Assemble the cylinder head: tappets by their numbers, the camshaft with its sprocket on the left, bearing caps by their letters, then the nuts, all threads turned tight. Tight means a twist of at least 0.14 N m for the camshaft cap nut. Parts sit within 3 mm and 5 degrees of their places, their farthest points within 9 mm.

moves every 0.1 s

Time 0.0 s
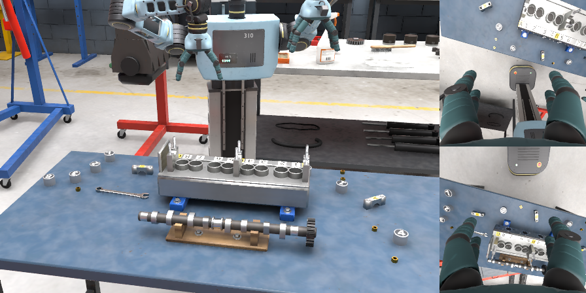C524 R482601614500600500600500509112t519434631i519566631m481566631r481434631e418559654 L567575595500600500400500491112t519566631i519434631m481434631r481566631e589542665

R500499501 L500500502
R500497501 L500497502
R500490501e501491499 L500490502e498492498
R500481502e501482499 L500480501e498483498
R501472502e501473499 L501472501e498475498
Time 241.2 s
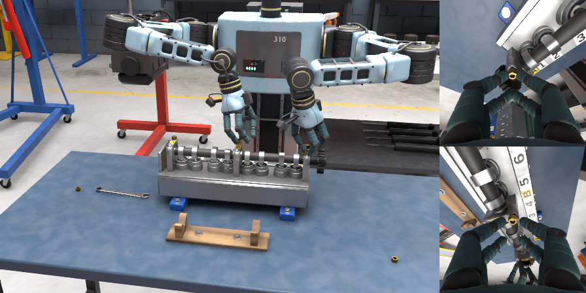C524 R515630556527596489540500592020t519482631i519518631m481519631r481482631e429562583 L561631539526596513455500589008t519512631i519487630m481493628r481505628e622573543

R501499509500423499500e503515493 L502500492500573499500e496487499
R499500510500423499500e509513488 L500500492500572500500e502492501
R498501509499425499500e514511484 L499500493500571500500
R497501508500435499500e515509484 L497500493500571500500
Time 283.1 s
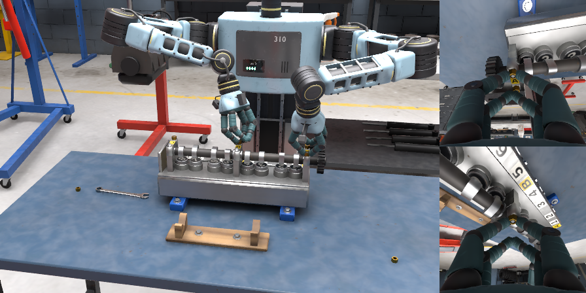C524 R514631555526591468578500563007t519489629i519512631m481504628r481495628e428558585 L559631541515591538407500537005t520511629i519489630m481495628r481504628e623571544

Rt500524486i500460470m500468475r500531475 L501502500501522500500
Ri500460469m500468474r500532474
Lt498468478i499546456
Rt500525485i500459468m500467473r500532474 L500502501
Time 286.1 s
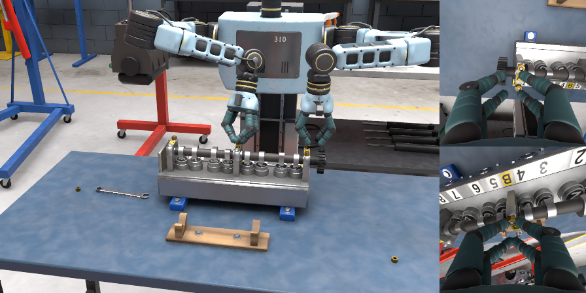C524 R511631554482591463589500455006t517488630i519510630m481504628r481495628e448558569 L562625541500600503401500510019t519517630i519482631m481484630r481516630e637567553

R499501502 L500498502i500499500r500503501
hold
Lm500499500
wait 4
L499499502
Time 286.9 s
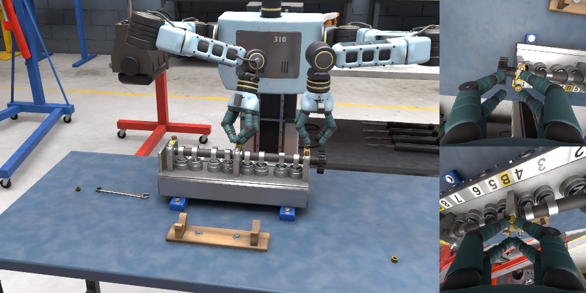C524 R510631554480591464587500451006t518488630i519510630m481504628r481495628e449558569 L562625542500600501400500508022t519519631i519481631m481481631r481519631e637566553

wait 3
R500502502t501522488i499466477m500471479r500528479
Rt500508496i500487494m500489494r500511494
Rt500499500i500501500m500501500r500499500
R499502502t500497500i500503500m500503500r500497500
Rt501496500i500505500m500505500r500495500 L499500501
hold
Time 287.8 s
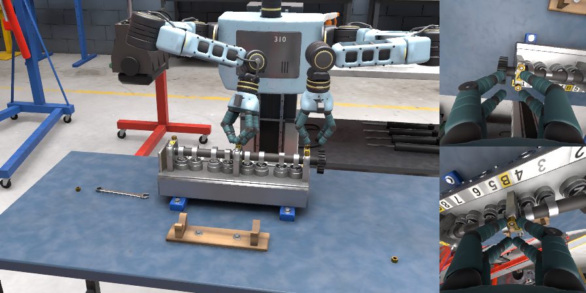C524 R511632554480591464587500450013t517484630i519513630m481508629r481492629e449558569 L562625542500600501400500508022t519519631i519481631m481481631r481519631e637566553

Rt500498500
Ri500503500m500506501r500495501
Rt500500501i500503501m500507502r500494502
R500497501t501499501m500507502r500493502
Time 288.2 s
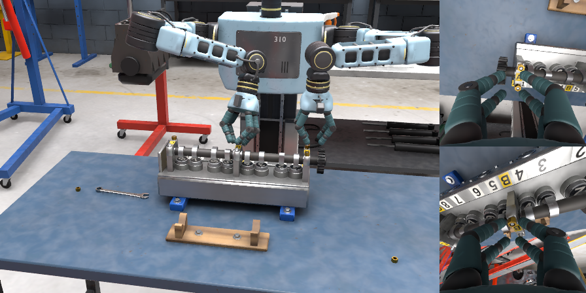C524 R510632554480591465587500450018t517482630i519516630m481512629r481488629e449558569 L562625542500600501400500508022t519519631i519481631m481481631r481519631e637566553

R499493501i500502501 L500499503e501496501
R495489501m500503501 L499499507
R491487501501499500500m500502500r500498501 L498498511
R482486502502498499500i500501500m500502500 L497497518
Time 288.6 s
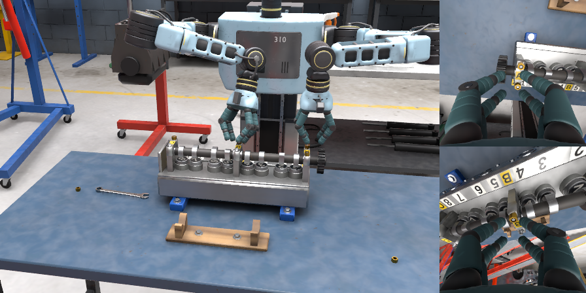C524 R510630554480591465587500450021t518482631i519518631m481517631r481482630e447557570 L562625543500600501400500508022t519519631i519481631m481481631r481519631e637565553

R472487502503497498500 L496497523500499500500
R459491503504497498500e451498536 L495497526
R448494503504496498500 L495497526
R442497502505496498500 L495497521
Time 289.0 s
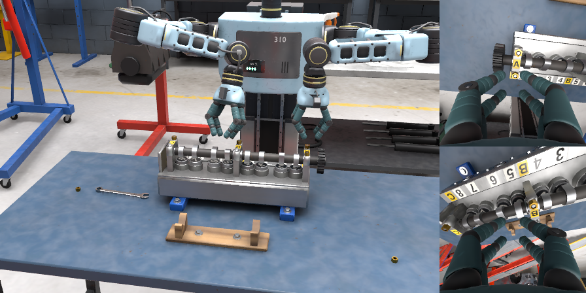C524 R501626555483593467588500453021t519482631i519519631m481519631r481481631e434556580 L561624549500600501400500507022t519519631i519481631m481481631r481519631e637565553

R455499501 L497497516
R473500501503498499500
L500499505500500500500
hold
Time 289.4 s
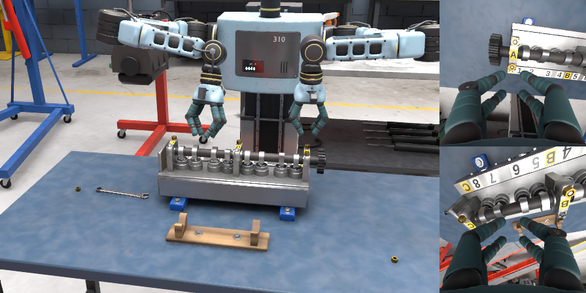C524 R487626555486595470590499456021t519482631i519519631m481519631r481481631e423559592 L560623554500600501400500507022t519519631i519481631m481481631r481519631e636564552

R501499500500500501500
hold
hold
L500501501501500500500t500499500r500499500
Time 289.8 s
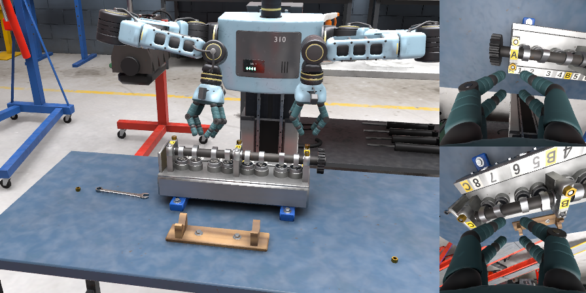C524 R487626555485594471590500456021t519482631i519519631m481519631r481481631e423559591 L560623554500600501400500507022t519519631i519481631m481481631r481519631e636564552

L500503501503500500500t499500500r500500501
L500507500507500500500r500500501
L501510499510500499500r500501500
L501512499512500499500r500500499
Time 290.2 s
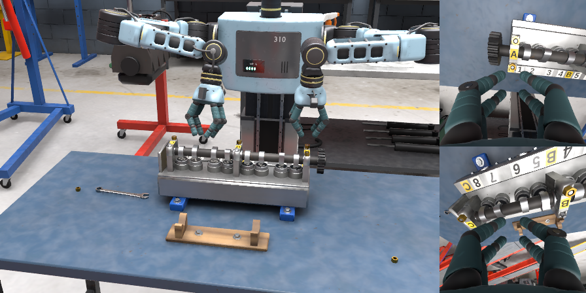C524 R487626555485594470590500456021t519482631i519519631m481519631r481481631e423559591 L560625554500600507400500507021t518519631i519481631m481481631r481519632e636565552

L501513499513500499500t501500500
L500514499514500499500
R500500502 L500514499514499499500
L500512499512499499500
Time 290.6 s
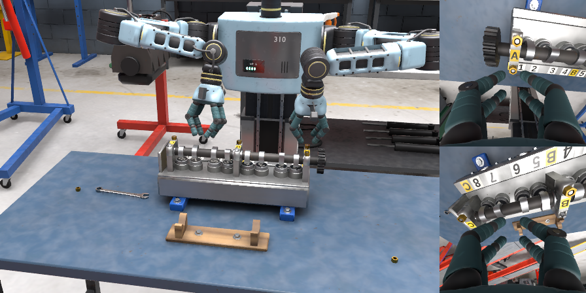C524 R487626555485594470590500456021t519482631i519519631m481519631r481481631e423559591 L560629554502598522400500507021t519519631i519481631m481481631r481518631e634569550

L500510500509499500500
L500506500506500500500
hold
hold
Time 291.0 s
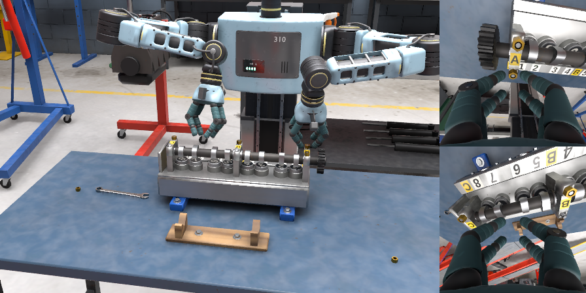C524 R487626555485594470590500456021t519482631i519519631m481519631r481481631e423559591 L560632553502595530400500506021t519519631i519481631m481481631r481518631e634571550

hold
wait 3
L500499502t500495500i500504500m500504500r500496500
L500498502
Lt500495500
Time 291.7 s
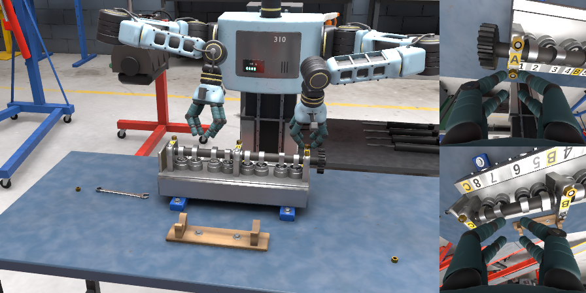C524 R487626555485594470590500456021t519482631i519519631m481519631r481481631e423559591 L560632553502595530400500507015t519515631i519484631m481484631r481516631e634571550

L501499501500501500500t500495500i500504500m500504500r500496500
L501500501t500495500i500504500m500504500r500496500
Lt499500500
Lt500498499i500499500
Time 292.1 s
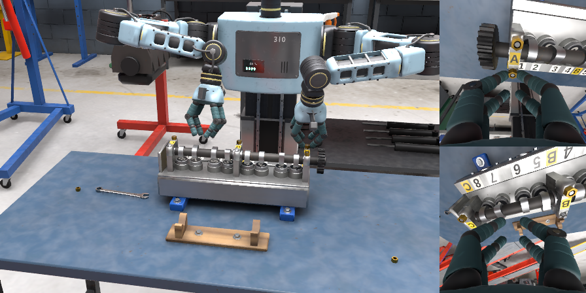C524 R487626555485594470590500456021t519482631i519519631m481519631r481481631e423559591 L560631553502595530400500508011t519513632i519486631m481488631r481512631e634571550

Lt500487494i500517493m500516493r500484493
Lt500476487i500531481m500530481r500470481
Lt500471482i500538472m500535473r500465473
Lt500473484i500536475m500529478r500471478
Lm500528479r500472479
Li500536474m500529478r500471478
hold
L501500501499502500500
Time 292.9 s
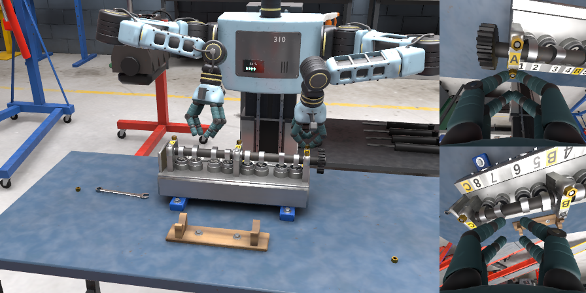C524 R487626555485594470590500456021t519482631i519519631m481519631r481481631e423559591 L560632554502595530400500508006t519511630i519489630m481495628r481505628e633571550

L502500501499511500500
L504500500499523500500
L505500499500531500500e489496493
L505500499500534500500
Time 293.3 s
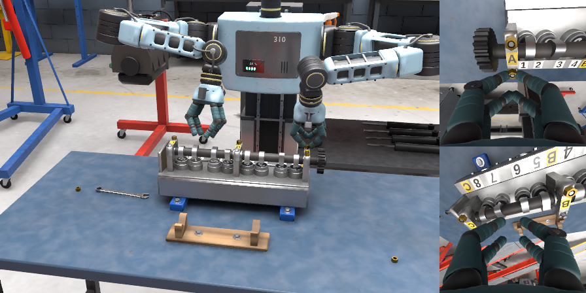C524 R487626555485594470590500456021t519482631i519519631m481519631r481481631e423559591 L561632553508595529403500526006t519511630i519488630m481495628r481505628e632571548

L505500499500533500500
L504500499500530500500
L503501499500521500500
L502501499500512500500
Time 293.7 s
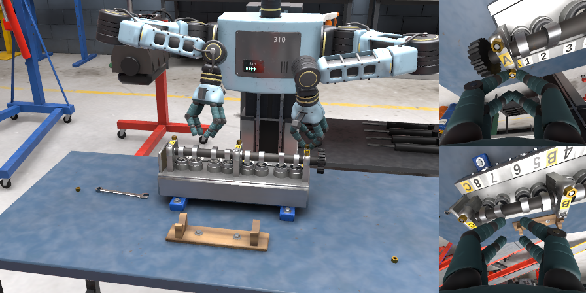C524 R487626555485594470590500456021t519482631i519519631m481519631r481481631e423559591 L562632553517595525417500555006t520511630i519488630m481495628r481505628e628570546

hold
Lt498473484i501537473
hold
hold
Lt499486493i501521489m500516490r500484490
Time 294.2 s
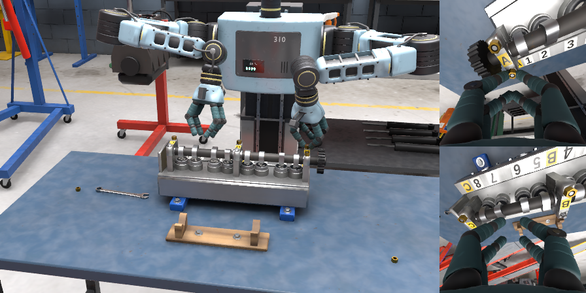C524 R487626555485594470590500456021t519482631i519519631m481519631r481481631e423559591 L562632553517595524419500559007t521511630i519488630m481495628r481505628e628570546

L501501500t501500500i500501500m500499500r500499500
Lt500502500i500498500m500498500r500502500
Lt500504500i500496500m500496500r500504500
Lt499505500i500495500m500494501r500508501
